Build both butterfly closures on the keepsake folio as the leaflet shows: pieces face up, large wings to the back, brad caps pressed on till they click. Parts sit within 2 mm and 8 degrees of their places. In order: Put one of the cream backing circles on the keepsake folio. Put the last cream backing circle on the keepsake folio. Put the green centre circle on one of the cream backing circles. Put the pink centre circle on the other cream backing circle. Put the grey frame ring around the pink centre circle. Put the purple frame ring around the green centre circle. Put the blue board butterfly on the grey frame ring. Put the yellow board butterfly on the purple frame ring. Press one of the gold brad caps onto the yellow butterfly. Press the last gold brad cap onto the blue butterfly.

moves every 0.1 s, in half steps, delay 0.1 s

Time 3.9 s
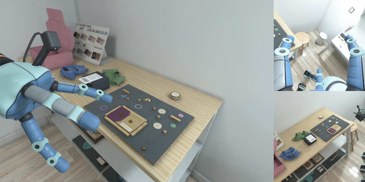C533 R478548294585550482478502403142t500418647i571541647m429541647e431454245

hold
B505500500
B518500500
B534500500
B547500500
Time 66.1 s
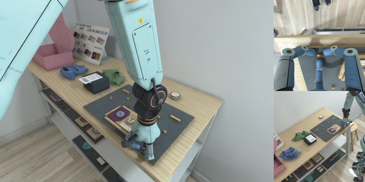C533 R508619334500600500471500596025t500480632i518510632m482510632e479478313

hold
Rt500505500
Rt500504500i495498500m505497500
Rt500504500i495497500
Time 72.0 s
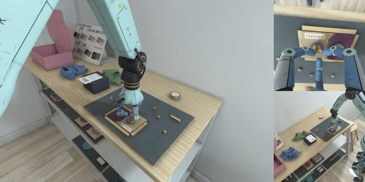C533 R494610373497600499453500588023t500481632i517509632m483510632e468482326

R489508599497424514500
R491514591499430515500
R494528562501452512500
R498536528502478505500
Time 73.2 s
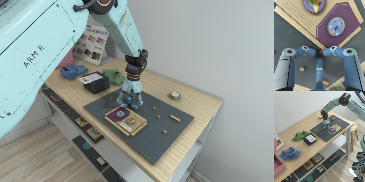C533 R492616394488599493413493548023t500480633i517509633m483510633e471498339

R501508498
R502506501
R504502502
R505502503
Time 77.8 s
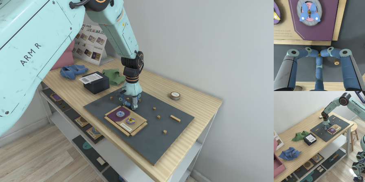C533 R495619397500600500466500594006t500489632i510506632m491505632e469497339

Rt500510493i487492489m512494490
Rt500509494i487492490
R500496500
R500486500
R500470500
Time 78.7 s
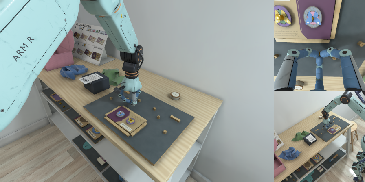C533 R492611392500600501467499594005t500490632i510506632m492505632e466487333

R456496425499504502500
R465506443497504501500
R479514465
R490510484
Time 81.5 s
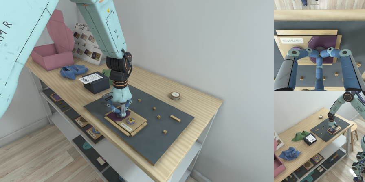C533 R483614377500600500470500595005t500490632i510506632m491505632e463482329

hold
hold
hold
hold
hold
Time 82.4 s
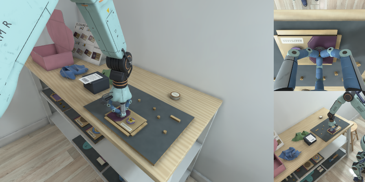C533 R483614377500600500470500595005t500490632i510506632m491505632e463482329

R500498500
R500496500
hold
R500498500
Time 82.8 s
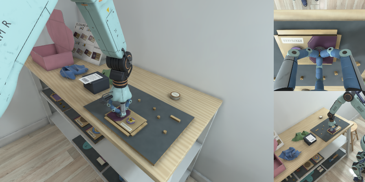C533 R483613377500600500470500595005t500490632i510506632m491505632e463482329

hold
hold
hold
hold
hold
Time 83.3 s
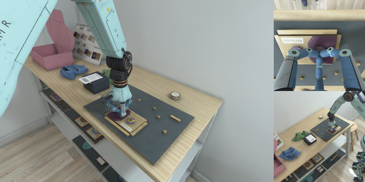C533 R483613377500600500470500595005t500490632i510506632m491505632e463482329

R500502500t500508495i489492491m510494492
R500506500t500504498i495496497m505497497
R500504500t500499500i501500500m499500500
R500496500t500497500i502501500m498501500
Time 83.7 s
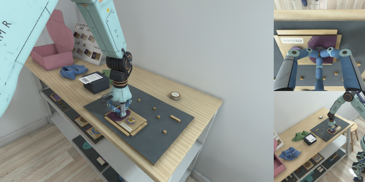C533 R483614377500600500470500595005t500490632i510506632m491505632e463482329

R500488500t500495500i504503500m496503500
R501480498t500487500i511507500m488507500
R501470494503500499500t500481500i516509500m483510500
R500458487508500497500
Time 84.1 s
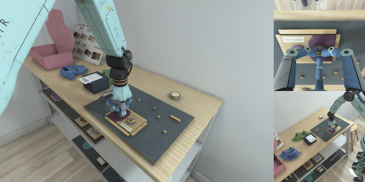C533 R484611377500600500470500595021t500481632i516510632m485509632e462479326

R499444470517500493500t500491500
R500434453527500486500
R501430443530500484500
R501432443529500485500
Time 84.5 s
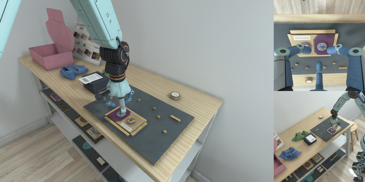C533 R484600372506599512469490595046t500468632i527515632m473515632e458470315

R501448456523500489500
R501464470515500492500
R501482485507500495500
hold
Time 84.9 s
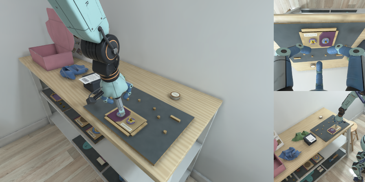C533 R484588362515594531468475591047t500468632i527515632m473516632e450459296

hold
hold
hold
hold
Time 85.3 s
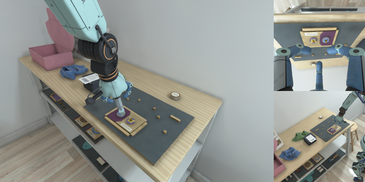C533 R484588362516594531468475591047t500468632i527515632m473516632e450459296

hold
hold
hold
hold
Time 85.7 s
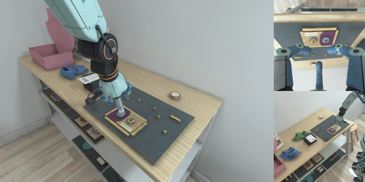C533 R484588362516594531468476591047t500468632i527515632m473516632e450459296

hold
hold
hold
hold
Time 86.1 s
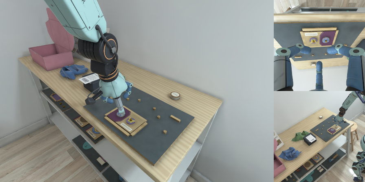C533 R484588362516594531468476591047t500468632i527515632m473516632e450459296

done
